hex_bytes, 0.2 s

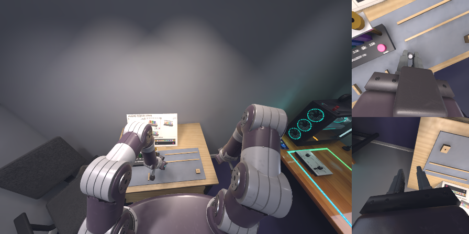R 285 712 356, 12 93 34, -89 26 -38, 34. L -89 823 371, 21 91 37, 88 0 -48, 16. Base. Camera 927, 0 70 72, 100 0 0

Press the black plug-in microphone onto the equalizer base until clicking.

800800800800800800A427375B07768BD7FC672FF5800800800
